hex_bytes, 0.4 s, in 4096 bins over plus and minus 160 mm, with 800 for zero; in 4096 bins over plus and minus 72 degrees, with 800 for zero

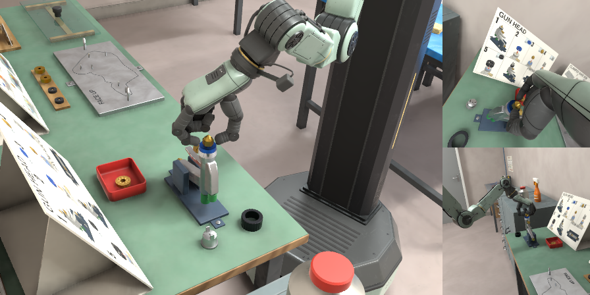R 2 578 788, 0 100 1, -98 0 -18, 14, tips 22 33 129, 23 80 130, 8 52 89, -13 48 79. Base. Camera 747, 3 60 80, 100 -5 0

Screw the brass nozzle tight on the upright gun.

8158108007FE80545DE1E800800800800800800800800800800800800800800800
